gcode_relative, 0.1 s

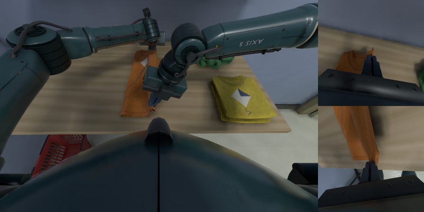R 343 20 856, 0 37 -93, 1 -93 -37, 3. L 715 26 856, 79 -2 -61, -2 -100 0, 4. Base. Head 0 55. Camera 101 0 1183, 57 0 -82, 0 -100 0

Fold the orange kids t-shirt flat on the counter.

T1 G91 G1 X0.1 Y-4.7 Z-4.1 A2.1 B0.0 C0.0 S0.0
T2 G91 G1 X0.0 Y-4.2 Z-3.8 A0.5 B0.4 C0.2 S0.0
